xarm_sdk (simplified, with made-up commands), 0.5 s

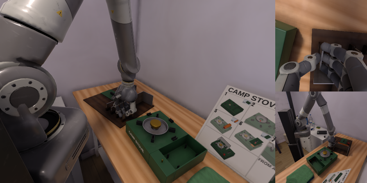R 444 -167 61, 6 5 -100, 58 81 8, 0, tips 0 -11 176, 30 8 177, 0 11 178, -30 9 178. Base. Camera -157 -255 508, 89 4 -46, 8 -100 5
arm.set_servo_cartesian([444.2, -167.1, 61.5, 175.4, 1.3, 144.4])
arm.set_gripper_position(0)
arm.move_thumb(0.0, -11.3, 175.6)
arm.move_index(30.3, 8.2, 177.1)
arm.move_middle(0.0, 10.5, 178.5)
arm.move_ring(-30.3, 8.5, 178.0)
base.move(0.0, 0.0, 0.0)

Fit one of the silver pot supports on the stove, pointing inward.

arm.set_servo_cartesian([444.2, -167.2, 80.0, 175.4, 1.3, 144.4])
arm.move_thumb(0.0, 1.8, 169.2)
arm.move_index(30.3, 3.5, 175.4)
arm.move_middle(0.0, 1.2, 174.7)
arm.move_ring(-30.3, 1.3, 175.2)
base.move(0.3, 0.0, 0.0)
